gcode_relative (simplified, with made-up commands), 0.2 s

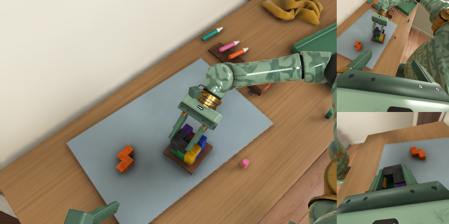R 443 -253 103, 8 86 -50, 100 -10 0, 48. L 357 20 347, -12 -73 -67, -99 7 11, 110. Base. Camera 266 57 848, 30 -42 -86, -83 -55 -2

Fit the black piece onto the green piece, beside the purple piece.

T1 G91 G1 X-0.3 Y0.0 Z-3.1 A0.0 B0.0 C0.0 S45.7
